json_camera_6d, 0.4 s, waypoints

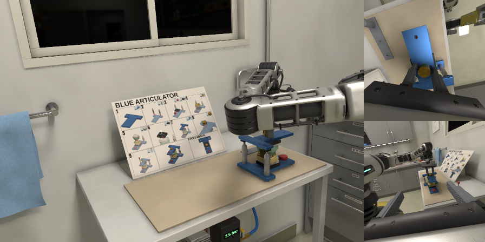R 647 -137 1033, -90 31 -30, -39 -28 88, 110. L 297 39 976, 8 96 28, 1 28 -96, 36. Base. Camera 474, -8 -96 -28
{"right": {"position": [0.647, -0.137, 1.033], "rotation": [-0.188, -0.907, -0.377, -0.393, -0.282, 0.875], "gripper": 0.110}, "left": {"position": [0.297, 0.039, 0.976], "rotation": [0.997, -0.079, -0.009, 0.013, 0.276, -0.961], "gripper": 0.036}, "base": [0.000, 0.000, 0.000]}

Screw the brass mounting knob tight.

{"right": {"position": [0.647, -0.137, 1.033], "rotation": [-0.188, -0.907, -0.377, -0.393, -0.282, 0.875], "gripper": 0.110}, "left": {"position": [0.296, 0.040, 0.976], "rotation": [0.553, -0.273, 0.787, 0.830, 0.091, -0.551], "gripper": 0.036}, "base": [0.000, 0.000, 0.000]}
